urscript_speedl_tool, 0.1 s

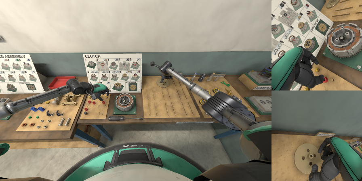R 235 540 543, 0 100 -2, 62 1 78, 22, tips 17 21 106, 17 73 108, 6 43 75, -10 41 65, -21 39 59. L -214 517 356, 0 100 -1, -56 -1 -83, 20, tips 15 -22 125, 15 -71 126, 6 -44 75, -10 -40 66, -21 -39 60. Base. Head -3 51. Camera 596, 0 78 62, 100 0 0

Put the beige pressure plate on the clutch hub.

speedl(in_tool([-0.002, 0.025, -0.004, -0.06, 0.01, 0.20]), a=5) # right
rq_move(196) # right
set_thumb([0.000, 0.000, 0.000]) # right
set_index([0.000, 0.000, 0.000]) # right
set_middle([0.000, 0.000, 0.000]) # right
set_ring([0.000, 0.000, 0.000]) # right
set_little([0.000, 0.000, 0.000]) # right
speedl(in_tool([0.000, 0.000, 0.000, 0.00, 0.00, 0.00]), a=5) # left
rq_move(201) # left
set_thumb([0.000, 0.000, 0.000]) # left
set_index([0.000, 0.000, 0.000]) # left
set_middle([0.000, 0.000, 0.000]) # left
set_ring([0.000, 0.000, 0.000]) # left
set_little([0.000, 0.000, 0.000]) # left
set_base([0.000, 0.000, 0.00])
set_head([0.00, 0.00])
